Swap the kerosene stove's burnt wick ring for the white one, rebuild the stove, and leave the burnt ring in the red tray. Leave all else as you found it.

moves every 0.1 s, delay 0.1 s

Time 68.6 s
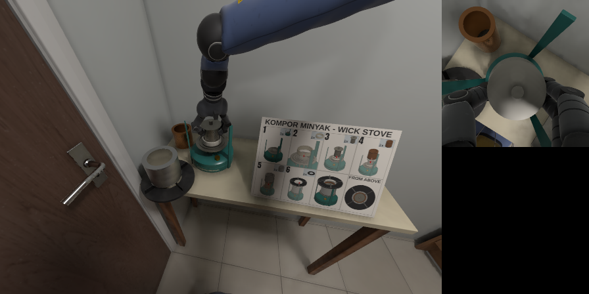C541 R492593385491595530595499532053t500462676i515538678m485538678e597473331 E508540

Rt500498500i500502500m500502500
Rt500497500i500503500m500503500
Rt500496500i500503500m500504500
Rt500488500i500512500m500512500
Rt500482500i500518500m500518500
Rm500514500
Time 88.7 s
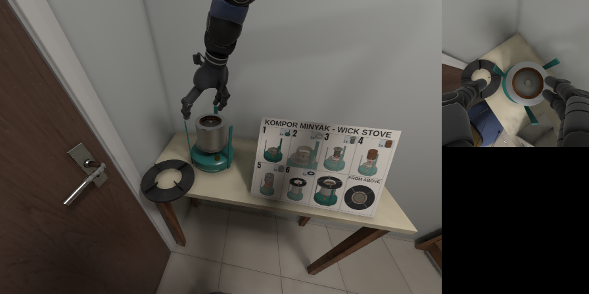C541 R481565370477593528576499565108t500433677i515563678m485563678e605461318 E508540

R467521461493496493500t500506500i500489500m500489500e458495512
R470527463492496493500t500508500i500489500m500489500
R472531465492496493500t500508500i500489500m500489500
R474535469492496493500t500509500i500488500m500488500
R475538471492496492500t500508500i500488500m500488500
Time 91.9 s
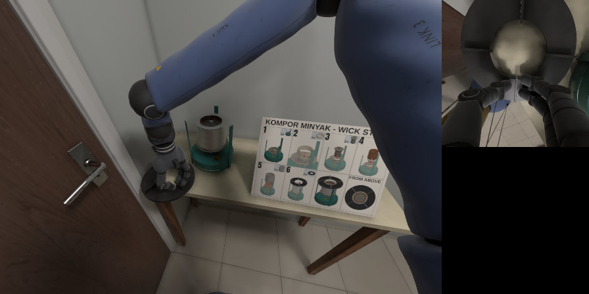C541 R458625341500600500565500576014t500481677i515517678m485517678e554484344 E508540

R500500500t500505500i500495500m500495500
Rt500505500i500495500m500495500
Rt500505500i500494500m500495500
Rt500505500i500499500m500499500
Rt500510495i500492496m500492496
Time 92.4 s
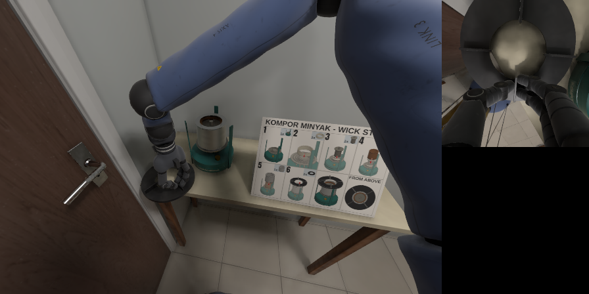C541 R459624341500600500565500576001t500488677i515511679m485511679e554484344 E508540

Rt500519489i500484492m500484492
R499500499t500526484i500477489m500478489
Ri500478489
Rm500478490
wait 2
R499485499
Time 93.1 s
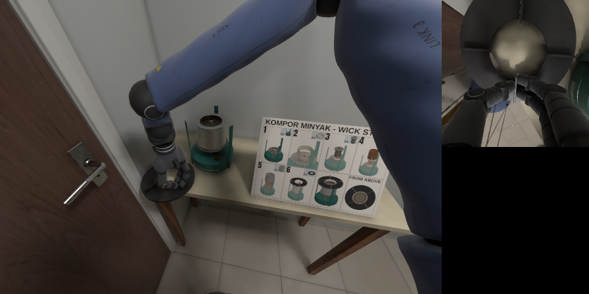C541 R459625341500600500565500576000t500490676i515510678m485510678e554484344 E508540

R500471498
R502458495
R505452492500501501500
R508447490e522470480
R510445488500502500500e523468477
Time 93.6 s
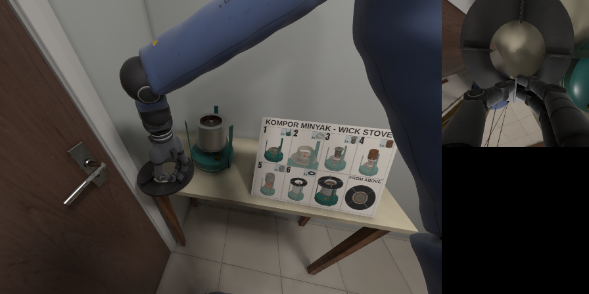C541 R460607339500600500566500575000t500490676i515510678m485510678e561472337 E508540

R510444487500503500500e523469476
R511445488500503500500e525472476
R513445489500503500500e525473475
R514446489500503500500e526475473
R515446489500503500500e526476472
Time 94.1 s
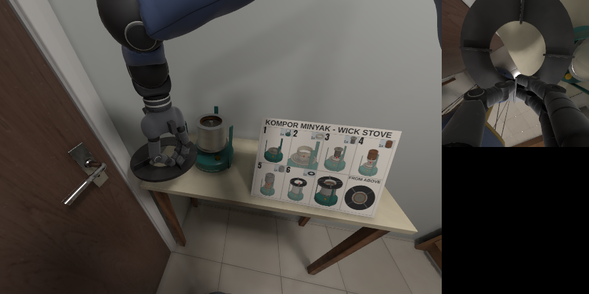C541 R467580333500600500569500572000t500490676i515510678m485510678e574457323 E508540

R517446490500503500500e526477471
R519447491500504500500e527478471
R522449493500504500500e528480470
R526450495500504500500e530482469
R531453498500504500500e531485469
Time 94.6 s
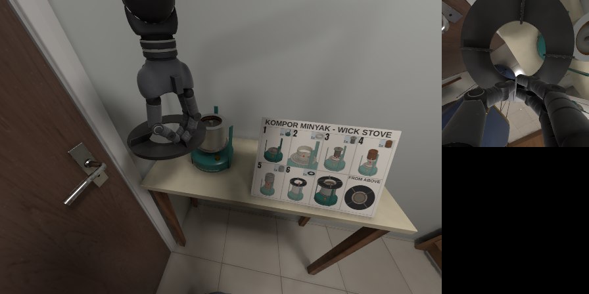C541 R477553329499600501574500568000t500490676i515510678m485510678e588445307 E508540

R537461505500504499500e534489471
R541472513500504499500e534494476
R542489523500504500500e532502486
R539506531500503500500e528509498
R531520538500503499500e518514509
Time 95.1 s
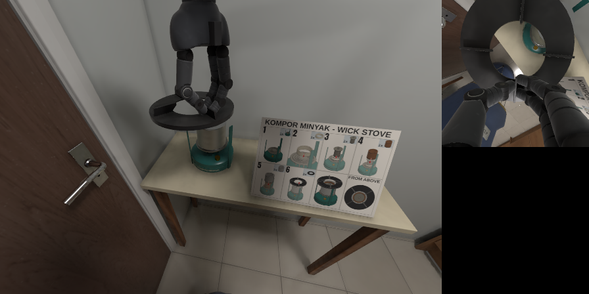C541 R498540336499600500578501562000t500490676i515510678m485510678e605444298 E508540

R522527541500503499500e510516516
R512530543501503499500e502517522
R505528544502503500500e495516525
R496524545502503500500e487515525
R489519542e481513524
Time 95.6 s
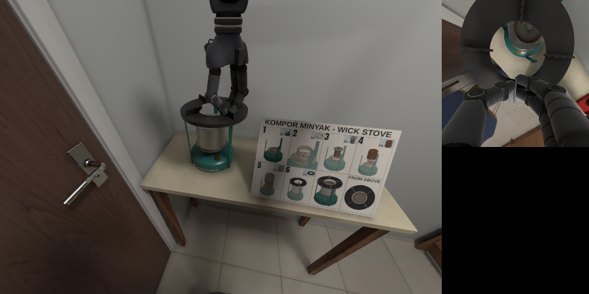C541 R506554358500600499581501558000t500490676i515510678m485510678e604452309 E508540

R486511533502501500500e481509519
R488504522502501500500e485505512
R491500513e491503507
R494499507
R496498503
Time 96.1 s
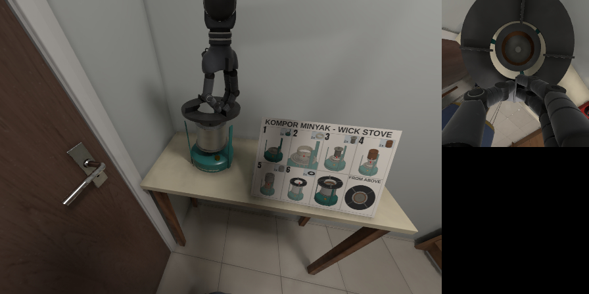C541 R501558371500600499582500557000t500490676i515510678m485510678e596454314 E508540

hold
R498499500
hold
hold
hold
